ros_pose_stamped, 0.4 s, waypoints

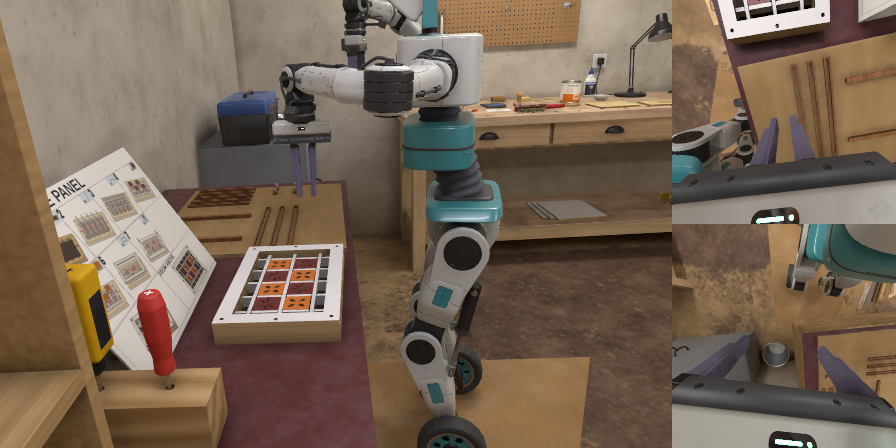R 310 -208 281, 0 0 -100, 0 100 0, 128. L 331 348 108, 0 0 -100, 98 20 0, 22. Base. Camera -19 1447 450, 23 -91 -35, -97 -23 -5
right_pose: {position: {x: 0.3097, y: -0.2079, z: 0.2813}, orientation: {x: 0.000, y: 1.000, z: -0.001, w: 0.000}}
right_gripper: {position: 0.1280}
left_pose: {position: {x: 0.3315, y: 0.3481, z: 0.1078}, orientation: {x: 0.633, y: 0.774, z: 0.001, w: 0.000}}
left_gripper: {position: 0.0215}
base: {forward: 0.0000, left: 0.0000, turn_left: 0.000}

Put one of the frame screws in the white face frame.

right_pose: {position: {x: 0.3097, y: -0.2080, z: 0.2812}, orientation: {x: 0.000, y: 1.000, z: 0.000, w: 0.000}}
left_pose: {position: {x: 0.3941, y: 0.2078, z: 0.1179}, orientation: {x: 0.633, y: 0.774, z: -0.002, w: 0.003}}
